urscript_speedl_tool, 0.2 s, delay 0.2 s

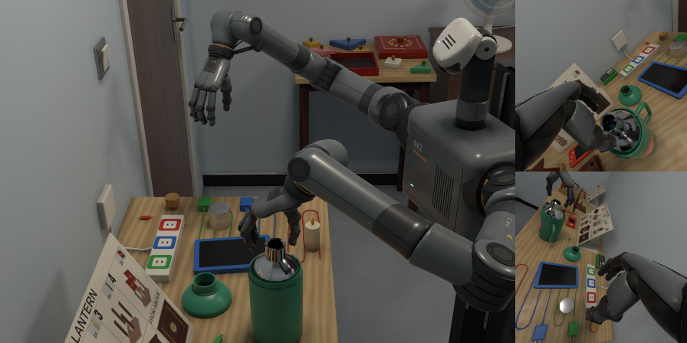R -127 706 1505, 1 100 1, -49 1 -87, 69, tips 17 5 124, 28 90 125, 6 92 125, -17 93 121. L 1 783 1066, 1 100 0, 99 -1 -17, 61, tips 18 -7 123, 27 -84 125, 6 -85 125, -15 -79 121. Camera 1818, -2 51 86, 100 4 0

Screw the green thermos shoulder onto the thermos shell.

speedl(in_tool([0.047, 0.216, 0.143, 0.03, 0.00, -0.88]), a=5) # right
rq_move(52) # right
set_thumb([0.000, 0.000, 0.000]) # right
set_index([0.000, 0.000, 0.000]) # right
set_middle([0.000, 0.000, 0.000]) # right
set_ring([0.000, 0.000, 0.000]) # right
speedl(in_tool([-0.202, 0.132, -0.048, -0.02, 0.00, -0.40]), a=5) # left
rq_move(68) # left
set_thumb([-0.003, -0.005, 0.003]) # left
set_index([0.000, 0.000, 0.000]) # left
set_middle([0.000, 0.000, 0.000]) # left
set_ring([0.000, 0.000, 0.000]) # left
